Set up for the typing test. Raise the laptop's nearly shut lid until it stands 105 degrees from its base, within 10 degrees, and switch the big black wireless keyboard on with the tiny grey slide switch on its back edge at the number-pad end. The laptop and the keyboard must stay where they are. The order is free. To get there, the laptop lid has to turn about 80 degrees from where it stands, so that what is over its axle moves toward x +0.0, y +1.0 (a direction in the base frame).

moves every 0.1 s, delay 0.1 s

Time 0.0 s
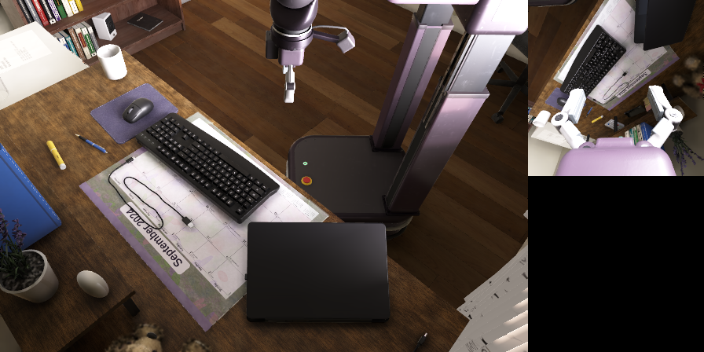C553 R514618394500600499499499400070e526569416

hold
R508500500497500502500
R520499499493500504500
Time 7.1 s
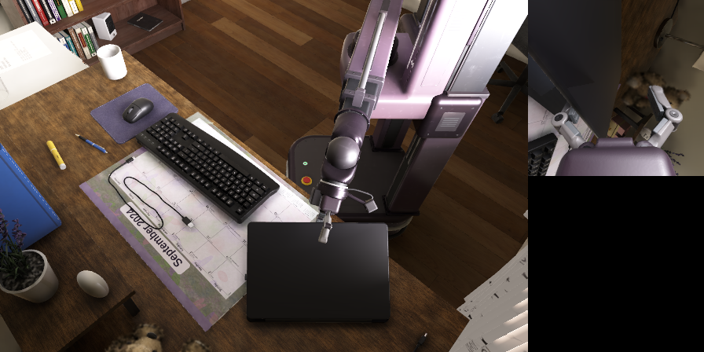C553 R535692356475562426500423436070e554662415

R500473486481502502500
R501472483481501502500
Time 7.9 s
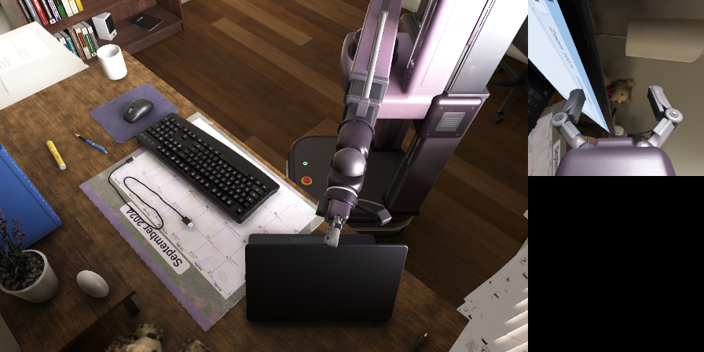C553 R535670333472517406500402482070e555662403

R499490457494499500500
R499494457497499500500
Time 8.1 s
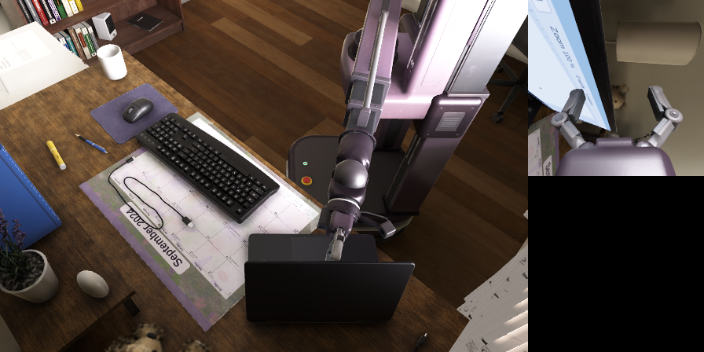C553 R535668324473513405500401487070e554662394

R499498460499499500500
R499500465501498500500
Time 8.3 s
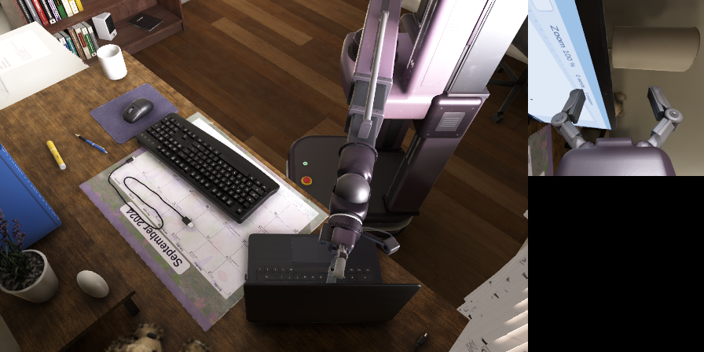C553 R535668315473512404500401487070e554662386

R499502471
R500503478502499500500
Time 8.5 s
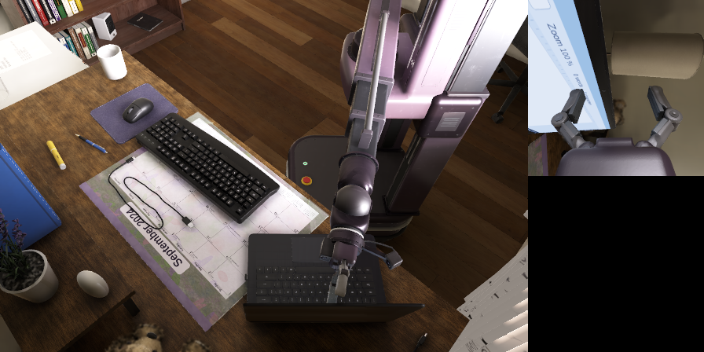C553 R535668309475513404500401486070e553662379

R500503488
R500500496
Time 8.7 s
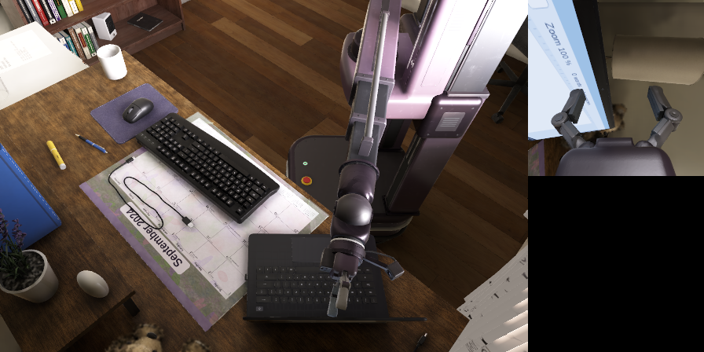C553 R535669306475515404500401485070e552661376

hold
hold
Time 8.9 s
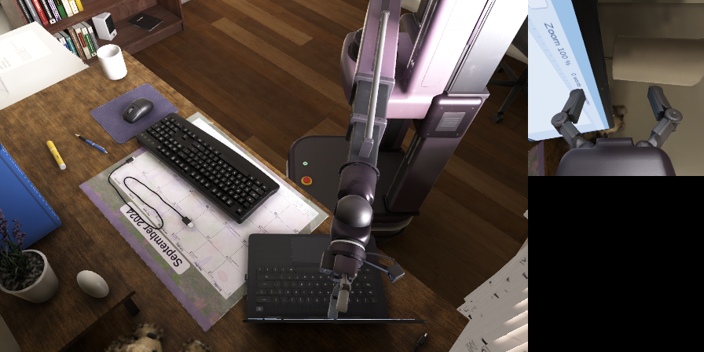C553 R535669306475515404500401485070e552662376

R492509512504502494500
R485518524508505489500
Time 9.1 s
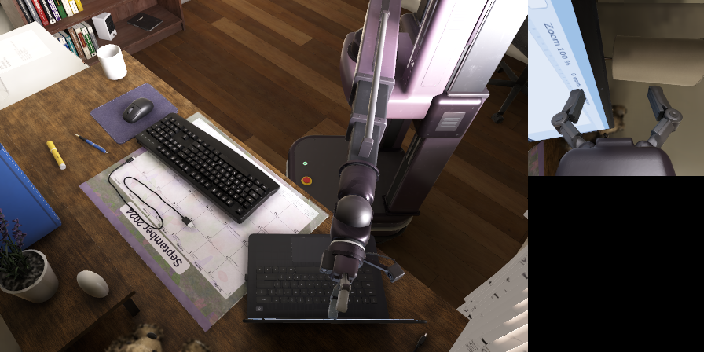C553 R534669306475516404499401484070e552662376

R483523529511506488500
R485526528513505489500
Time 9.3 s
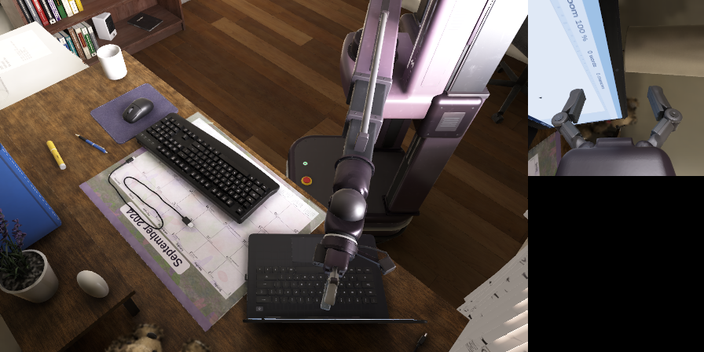C553 R531674312473525407490403477070e551662380

R486528527515505489500
R486528528515506489500
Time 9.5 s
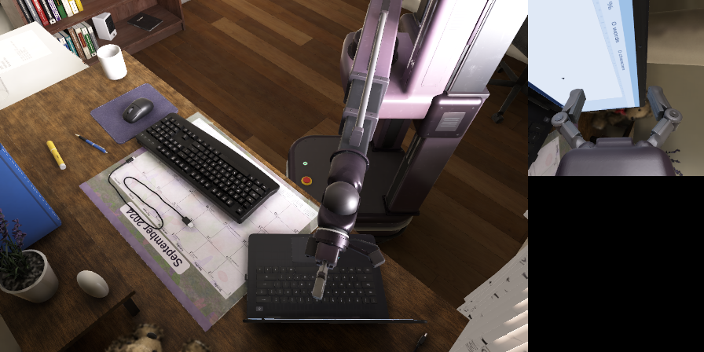C553 R527681319472539412479408466070e547662386

R485526530515507489500
R483525532514507489500
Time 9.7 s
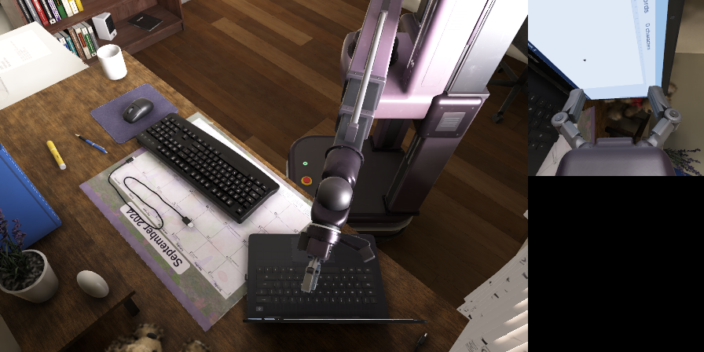C553 R524686325472551419470415457070e545662389

R481523535513508489500
R479521537512510489500
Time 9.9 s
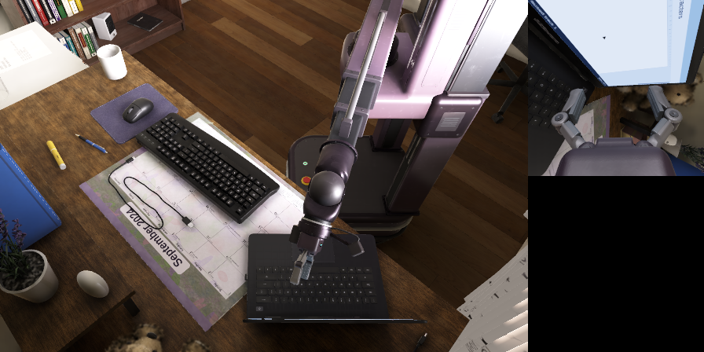C553 R521690331472558424463420452070e543662390

R477519538512511489500
R476518539511511489500
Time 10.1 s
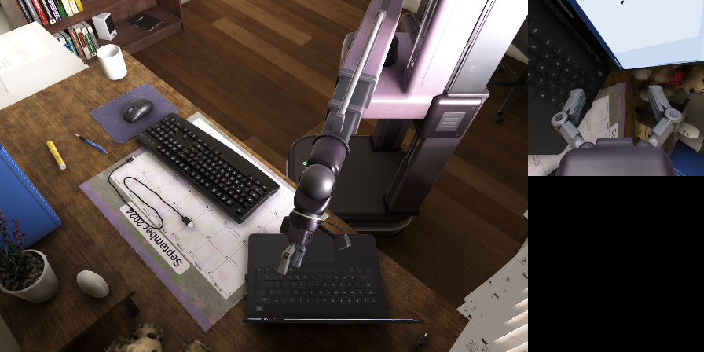C553 R515695341472569433451430448070e537662396

R475516539510512489500
R474515540510513490500
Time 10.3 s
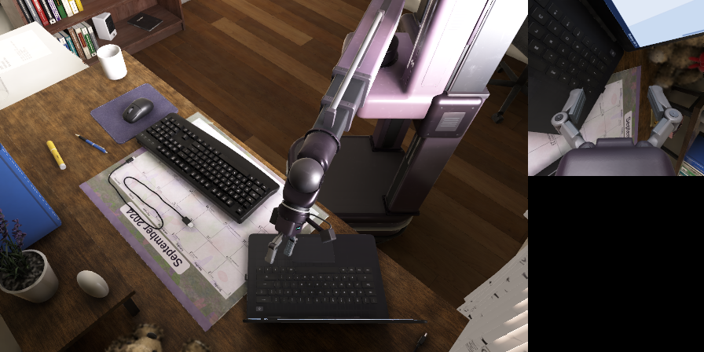C553 R511698347472574439443436448070e535662398

R473513540509513490500
R471512540509514490500
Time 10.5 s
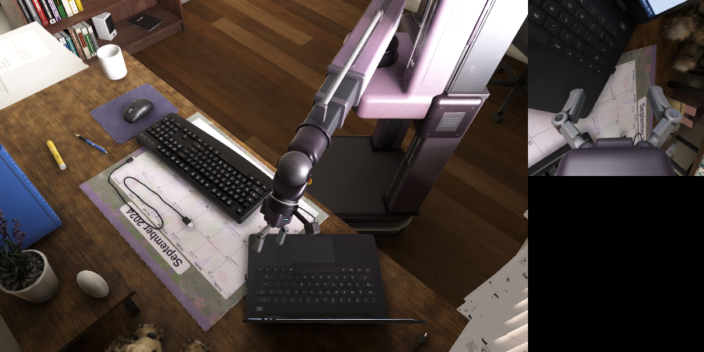C553 R505701356473581447434444449070e530662402

R470510540508515491500
R469509539507515491500
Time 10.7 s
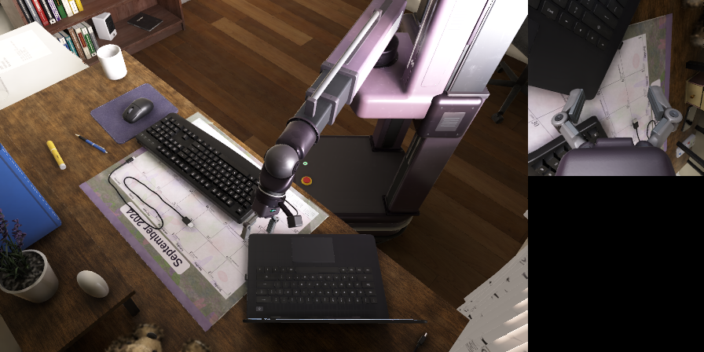C553 R498703364474586455425453453070e525662407

R466507539505516492500
R464506538504517493500
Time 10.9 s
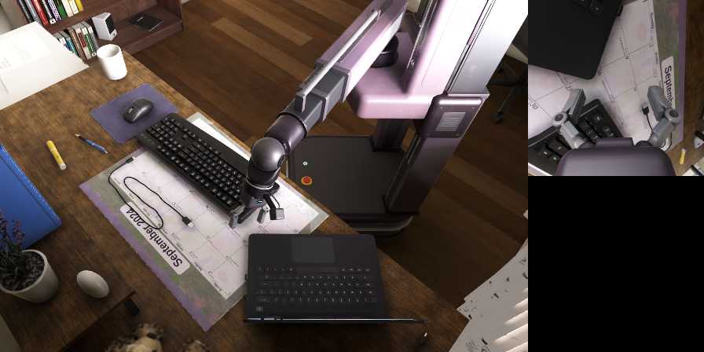C553 R490705375475590464416461463070e515662413

R462505537503517493500
R459504535502517494500
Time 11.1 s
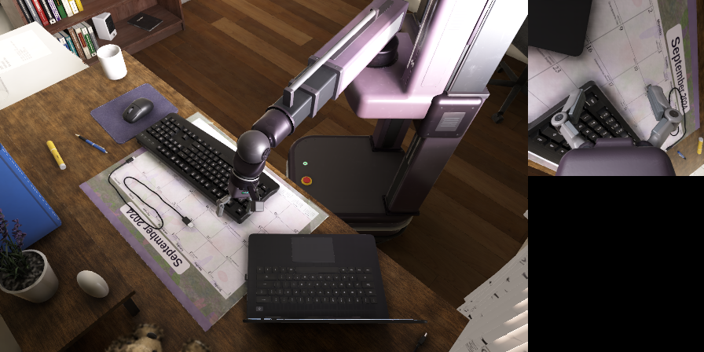C553 R481706383476592469410467473070e508662418

R456503533501518495500
R456501531499518496500
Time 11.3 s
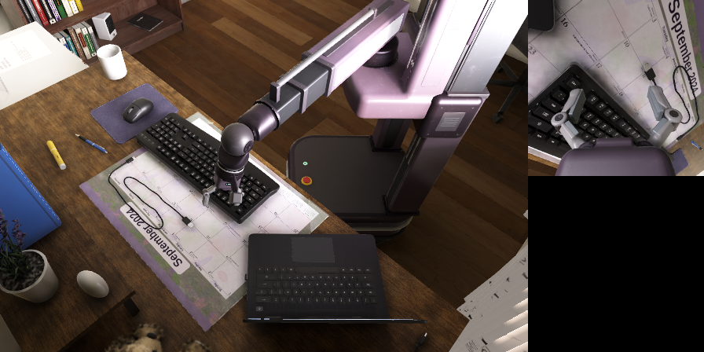C553 R474707388476593472406470482070e504662420

R455500530498518498500
R453500529498518498500
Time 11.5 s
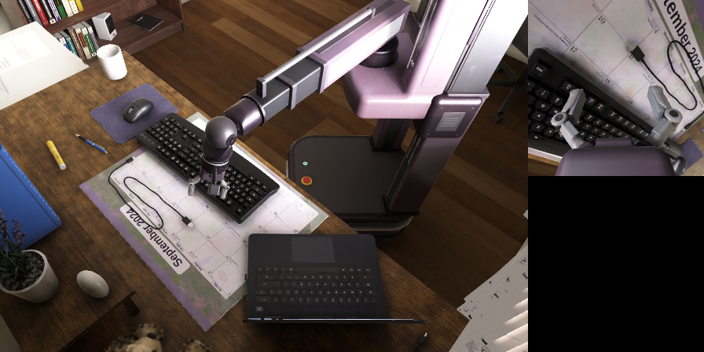C553 R465707395475593474404473495070e496662424

R453500528498517498500
R453500528498517498500
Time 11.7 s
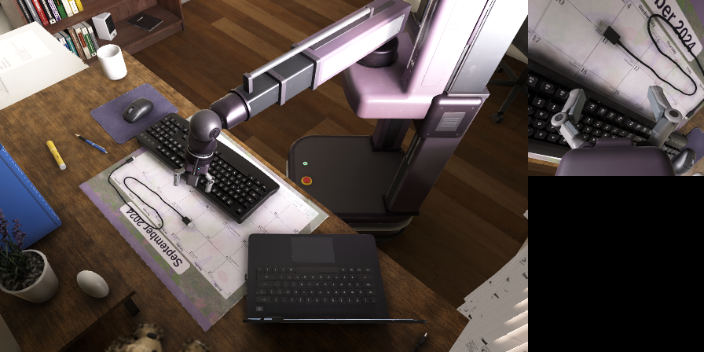C553 R452707402473593476404475511070e483662430

R455500530499517499500
R455501531500517498500
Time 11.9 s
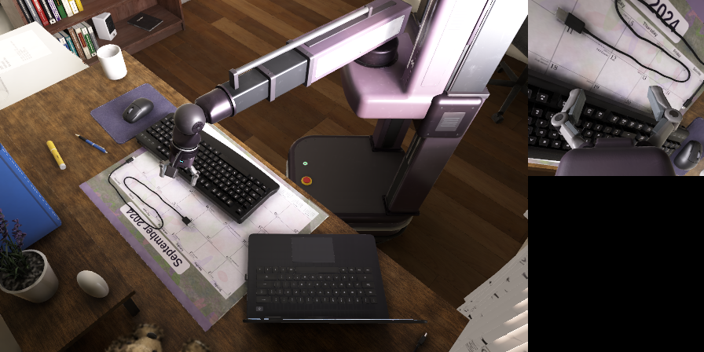C553 R442707409472594479406477523070e475662434

R458502535502517497500
R461503538505517497500
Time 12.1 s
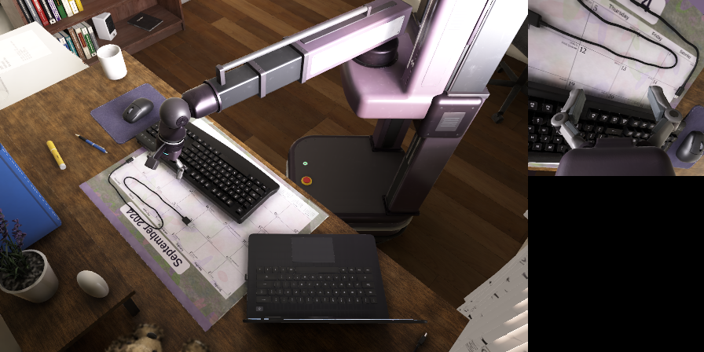C553 R435708414472594482408479532070e471662436

R465503540508516497500
R468503542510516496500
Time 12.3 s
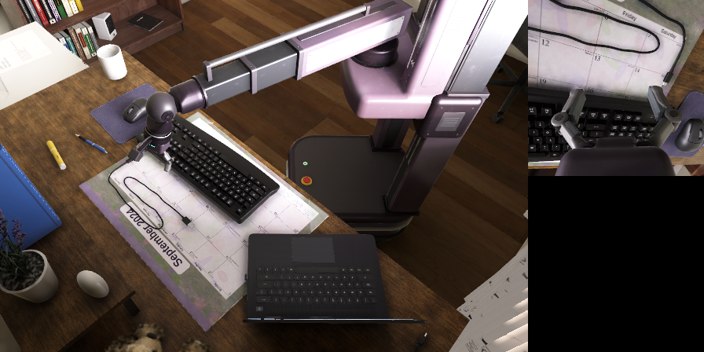C553 R425708424473596492413479545070e459662442

R471502542510516496500
R473501540510515496500
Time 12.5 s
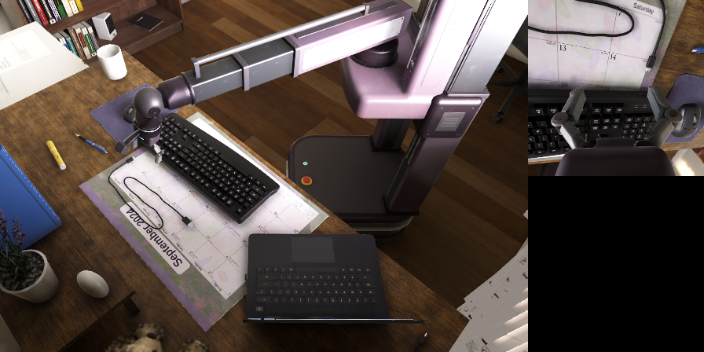C553 R418709433476597502418479553070e451662445

R473500538510515496500
R473499537509516497500
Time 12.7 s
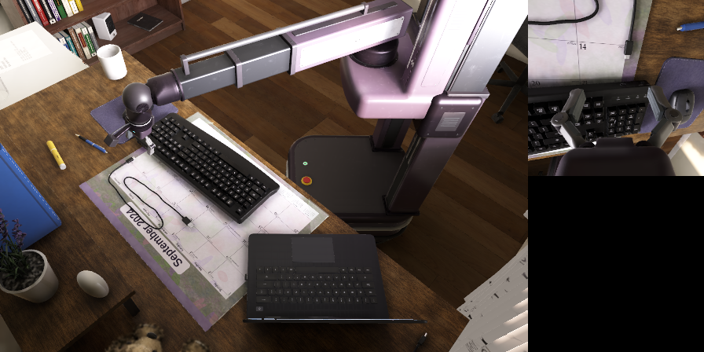C553 R414709439478597509422478559070e448662446

R474499532506516499500
R476499525504514500500
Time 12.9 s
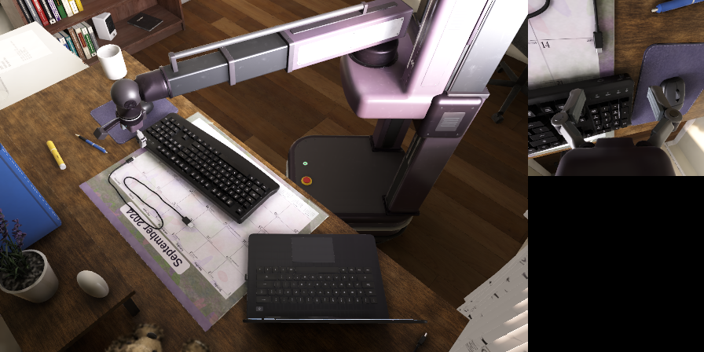C553 R408709447482597517429475566070e440662449

R485499513502509500500
R494500504
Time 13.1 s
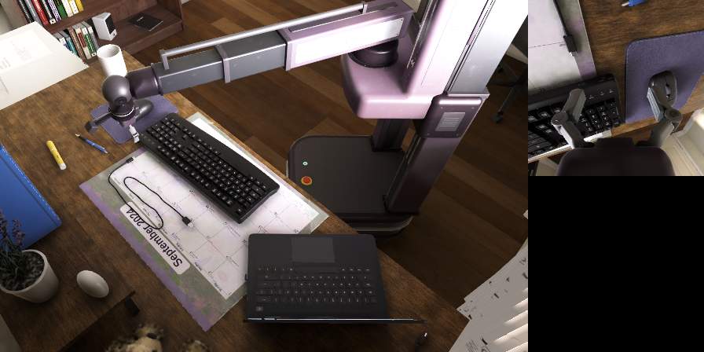C553 R402709452484597521437474573070e433662452

hold
hold
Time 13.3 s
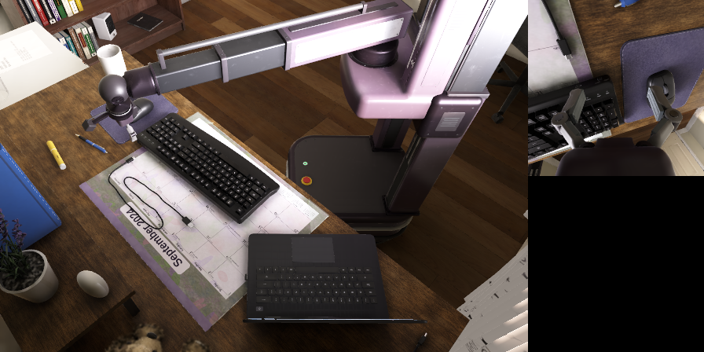C553 R402709452484597521437474573070e432662452

R500500500
R500504500e501505500
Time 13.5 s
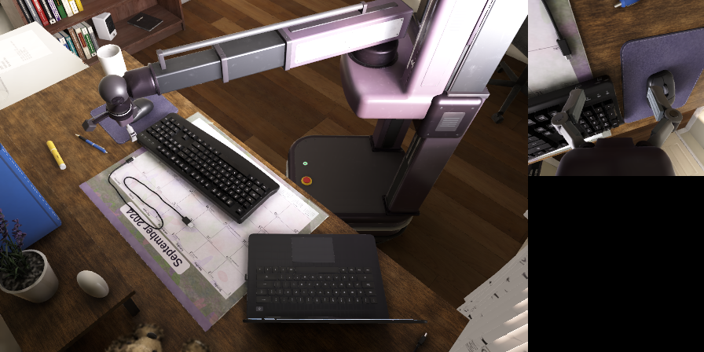C553 R402709452484596521437474573070e432662452

R500513500e500513500
R500521500e500520500
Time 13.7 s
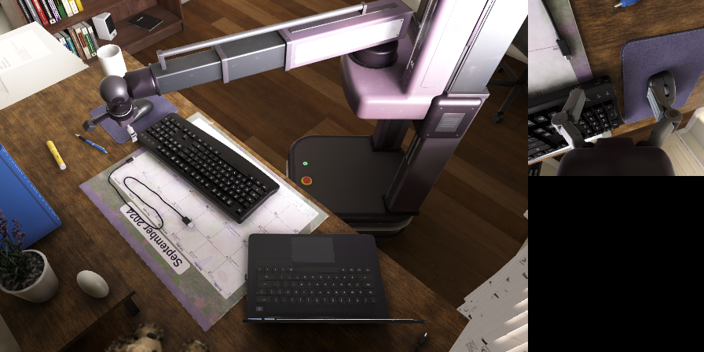C553 R402710452484596521437474573070e432662452

R500526500e500523500
R500526500e499523501
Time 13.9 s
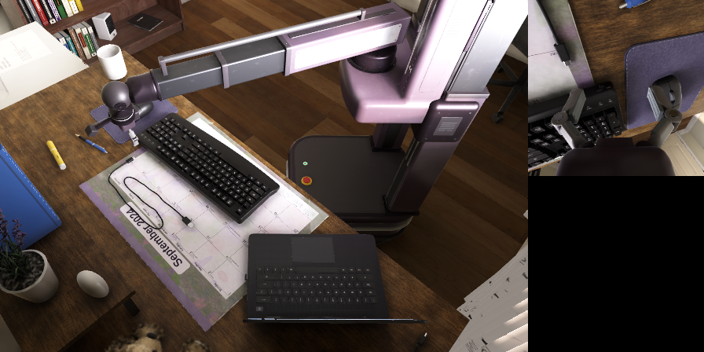C553 R402716452484597521437474573070e432669453

R500523500e500522500
R500516500e501517499
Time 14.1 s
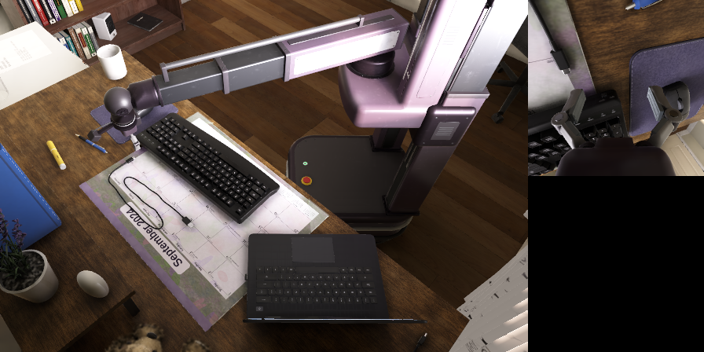C553 R402721452484597521437474573070e432674453

R500507500
hold
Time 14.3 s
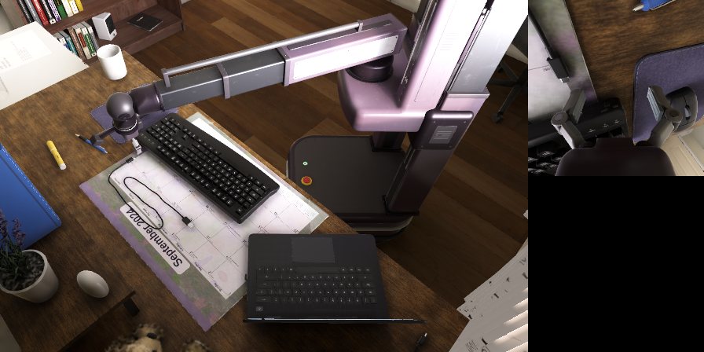C553 R402723452484596521437474573070e432676452

hold
R501499504
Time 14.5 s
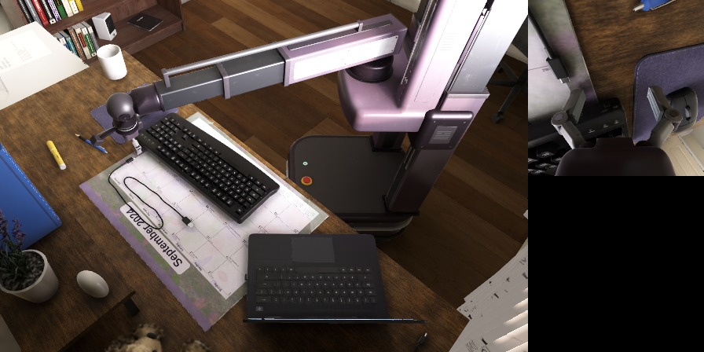C553 R402723452484596521437474573070e432676452

R502500509
R501500511
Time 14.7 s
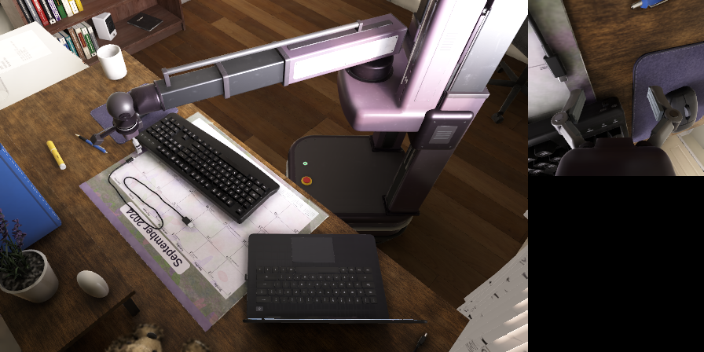C553 R403723453484596521437474573070e433676453

R499500509
R497499507
